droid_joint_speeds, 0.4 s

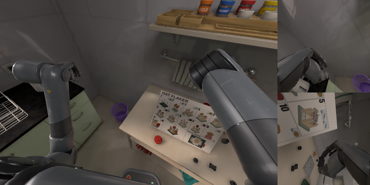R joints 107 3 144 127 -1 -46 -158, 393 -534 208, -8 -67 -74, 95 -27 13, 13, tips 16 26 123, 25 65 125, 6 46 63, -14 43 57. L joints 10 20 22 136 14 -93 9, 499 421 404, 32 10 -94, -91 -24 -34, 14, tips 16 -31 123, 25 -62 124, 6 -62 124, -13 -40 66. Torso joints 781. Base. Camera 129 13 736, 68 11 -73, 16 -99 0

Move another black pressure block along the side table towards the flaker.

[-0.73, -0.13, 0.09, -0.47, 0.57, -0.04, 0.02, 1.00, 0.004, 0.027, -0.013, -0.001, -0.025, -0.013, 0.000, 0.000, 0.000, 0.000, 0.000, 0.000, -0.03, -0.02, -0.01, 0.01, -0.01, 0.03, -0.01, 0.85, 0.000, 0.000, 0.000, 0.000, 0.000, 0.000, 0.000, 0.000, 0.000, 0.000, 0.000, 0.000, 0.011, 0.000, 0.000, 0.000]
